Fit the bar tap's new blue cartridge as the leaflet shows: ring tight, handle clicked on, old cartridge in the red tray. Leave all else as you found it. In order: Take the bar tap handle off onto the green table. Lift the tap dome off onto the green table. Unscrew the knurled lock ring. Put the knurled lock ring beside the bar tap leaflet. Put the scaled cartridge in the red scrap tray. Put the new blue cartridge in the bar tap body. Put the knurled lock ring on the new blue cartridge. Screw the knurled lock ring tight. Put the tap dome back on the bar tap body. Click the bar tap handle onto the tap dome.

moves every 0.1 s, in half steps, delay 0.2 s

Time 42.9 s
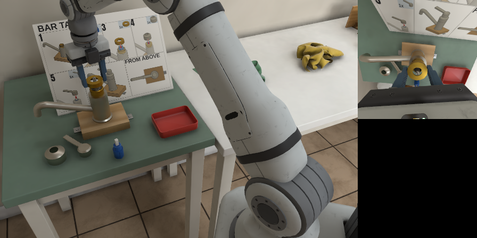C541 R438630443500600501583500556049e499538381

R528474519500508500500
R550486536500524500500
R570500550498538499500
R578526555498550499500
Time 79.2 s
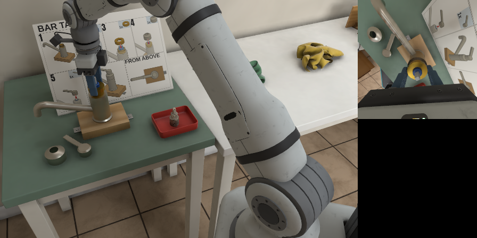C541 R438637443501600500512500599049e498540383

R497498501500524500500
hold
R501500498502492501500
R501500498502454501500
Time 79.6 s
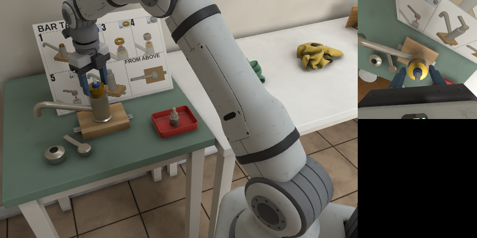C541 R438637443501600500558500582059e498541383

R500500500500416500500
R501498503500396500500
R502500501500392500500
R501500498500390500500
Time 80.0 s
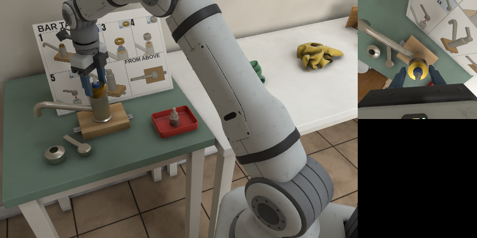C541 R438637443500600500529500596058e498540383

R500500500500390500500
R500498500500392500500
R500498500500392500500
R500500500500390500500
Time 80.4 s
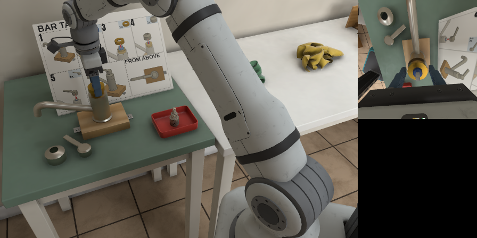C541 R438637443500600500452500588058e498540383

R500500500500390500500
R500500500500392500500
R500498500500392500500
R500500500500392500500
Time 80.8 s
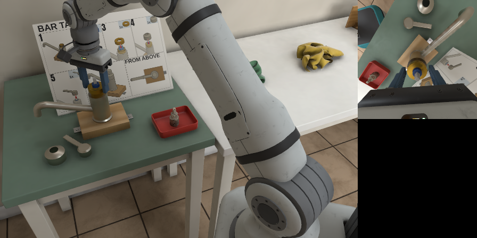C541 R438637443500600500403500526058e498540383

R500500500500390500500
R500500500500390500500
R500500500501392498500
R501500498501392498500
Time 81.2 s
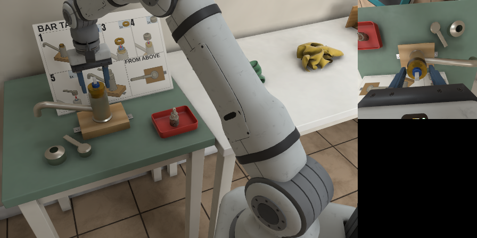C541 R438637443500600500414500449058e498540383

R501500498500392500500
R502498501500390500500
R502500501500390500500
R500500500500392500500
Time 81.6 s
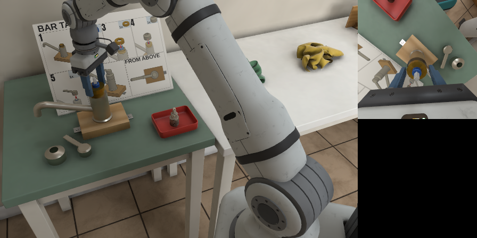C541 R438637443500600500476500403058e498540383

R500500500500392500500
R500498500500392500500
R500500500500398500478
R500500500500436500500
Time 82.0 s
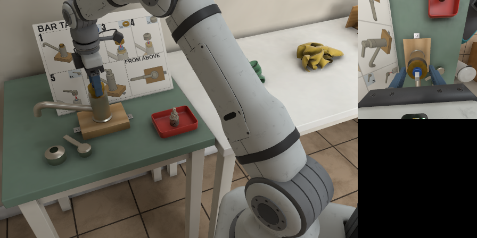C541 R438637443500600500553500415058e498540383

R500500500500476500500
hold
hold
hold
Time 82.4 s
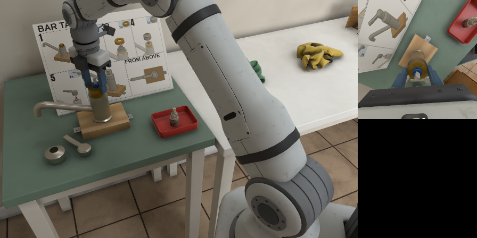C541 R438637443501600500587499450050e498540383

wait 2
R500500500500544500500
R500500500500588500500
R500500500500608500500
R500500500500610500500
